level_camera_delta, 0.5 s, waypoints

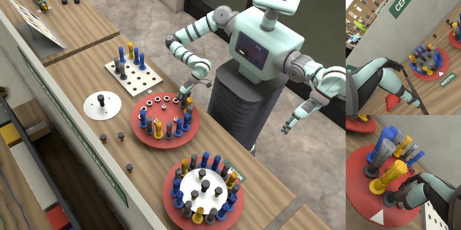R 112 1169 974, 0 100 0, -88 0 -48, 21, tips 13 23 104, 20 57 105, 6 56 105. L 473 831 591, 0 100 0, 78 0 63, 81, tips 13 10 103, 18 -89 104, 3 -90 105. Base. Camera 1291, 4 80 59, 100 -4 0

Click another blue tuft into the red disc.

R482438511500500500513t500494500i500506500m500507500 L500500499 B500500500
